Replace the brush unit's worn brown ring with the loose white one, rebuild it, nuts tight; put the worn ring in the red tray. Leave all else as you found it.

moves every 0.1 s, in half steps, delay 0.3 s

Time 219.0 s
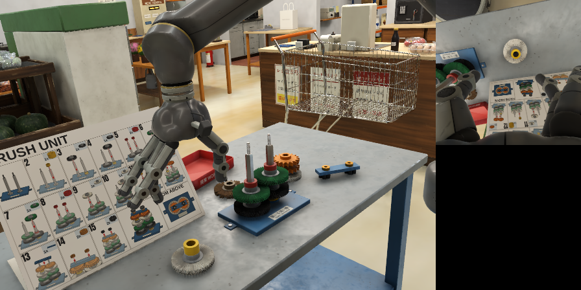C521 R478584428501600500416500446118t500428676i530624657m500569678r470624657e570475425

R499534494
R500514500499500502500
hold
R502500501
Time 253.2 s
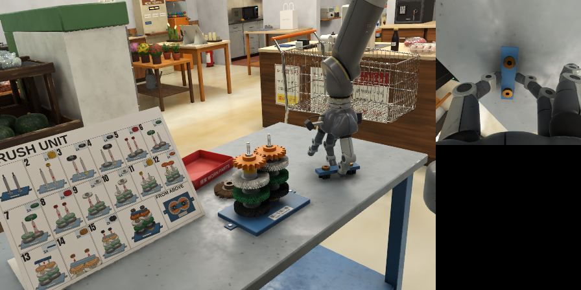C521 R577615507500600500480500598024t500475675i530612667m500523677r470617663e597466452

Ri500501499r500492505
Rr500492505
Ri500504497r500492505
Rr500492504
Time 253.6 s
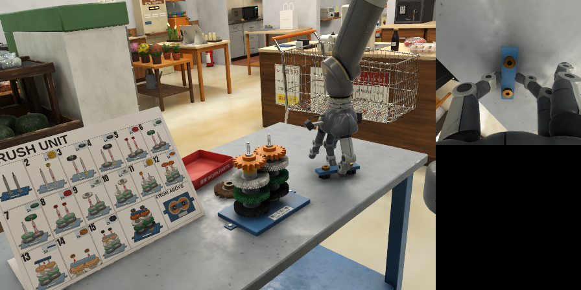C521 R577615507500600500480500598024t500475675i530604673m500523677r470607670e597466452

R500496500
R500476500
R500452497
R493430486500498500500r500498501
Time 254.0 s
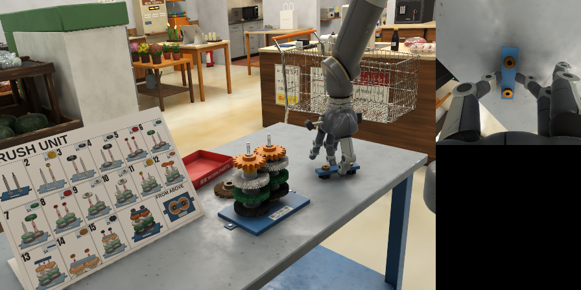C521 R577615507500600500480500598024t500475675i530602674m500523677r470598675e597466452

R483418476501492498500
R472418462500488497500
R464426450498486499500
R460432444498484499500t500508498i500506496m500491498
